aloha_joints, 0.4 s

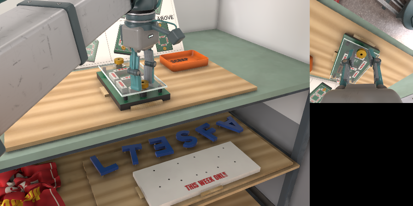R joints -43 101 142 140 0 -101 103, 586 494 70, 0 0 -100, -87 -50 0, 37. Torso joints 523. Base. Camera 359 -74 347, 36 80 -48, 91 -42 -1
[-0.746, 1.754, 0.142, 0.140, -0.003, -1.757, 1.793, 0.39, 0.523, 0.000, 0.000, 0.000]

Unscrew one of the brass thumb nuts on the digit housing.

[-0.744, 1.754, 0.142, 0.140, 0.001, -1.758, 2.825, 0.20, 0.523, 0.000, 0.000, 0.000]
